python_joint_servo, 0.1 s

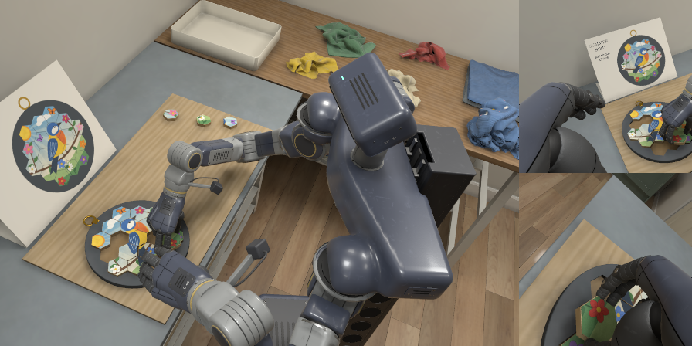R joints 41 47 -68 104 63 -82 -21, 434 -57 72, -1 -1 -100, 37 93 -1, 44, tips 15 15 124, 24 74 126, 7 74 126, -10 42 58, -22 41 52. L joints 62 76 -23 107 105 -102 28, 377 216 384, -2 -50 -87, -89 41 -21, 96, tips 15 12 123, 21 -106 124, 4 -106 125, -13 -107 122, -28 -104 102. Torso joints 528. Base. Camera 345 646 1122, -11 -67 -73, -99 2 13
right.servo_j([0.712, 0.820, -1.185, 1.822, 1.098, -1.434, -0.366])
right.gripper.move(0.044)
right.move_thumb(0.015, 0.015, 0.124)
right.move_index(0.024, 0.074, 0.126)
right.move_middle(0.007, 0.074, 0.126)
right.move_ring(-0.010, 0.042, 0.058)
right.move_little(-0.022, 0.041, 0.052)
left.servo_j([1.084, 1.324, -0.407, 1.876, 1.834, -1.778, 0.497])
left.gripper.move(0.096)
left.move_thumb(0.015, 0.012, 0.123)
left.move_index(0.021, -0.106, 0.124)
left.move_middle(0.004, -0.106, 0.125)
left.move_ring(-0.013, -0.107, 0.122)
left.move_little(-0.028, -0.104, 0.102)
torso.move(0.528)
base.move(0.000, 0.000, 0.000)

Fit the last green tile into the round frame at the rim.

right.servo_j([0.553, 0.849, -1.165, 1.713, 1.044, -1.358, -0.314])
right.gripper.move(0.030)
right.move_thumb(0.015, 0.023, 0.124)
right.move_index(0.024, 0.071, 0.125)
right.move_middle(0.006, 0.071, 0.124)
right.move_little(-0.021, 0.040, 0.053)
left.servo_j([1.085, 1.324, -0.406, 1.877, 1.835, -1.779, 0.498])
